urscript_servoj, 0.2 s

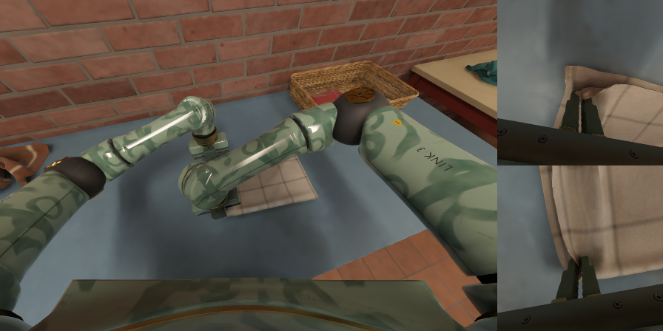R joints 94 -6 -110 104 99 -93 128, 336 78 15, 15 -2 -99, 25 -97 6, 7. L joints 66 26 -65 91 109 -120 -68, 485 112 15, -12 -9 -99, 25 -97 6, 6. Torso joints 274. Base. Head 0 56. Camera 162 0 497, 56 0 -83, 0 -100 0
servoj([1.6381, -0.1060, -1.9125, 1.8189, 1.7337, -1.6247, 2.2277]) # right
rq_move(238) # right
servoj([1.1456, 0.4562, -1.1351, 1.5954, 1.9043, -2.0972, -1.1782]) # left
rq_move(242) # left
set_torso([0.274])
set_base([0.000, 0.000, 0.0000])
set_head([0.0014, 0.9775])

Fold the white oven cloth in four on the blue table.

servoj([1.6429, -0.1179, -1.9302, 1.8090, 1.7468, -1.6402, 2.2357]) # right
rq_move(241) # right
servoj([1.1229, 0.4567, -1.1129, 1.5922, 1.8848, -2.0674, -1.2132]) # left
rq_move(244) # left
set_base([0.000, 0.000, 0.0002])
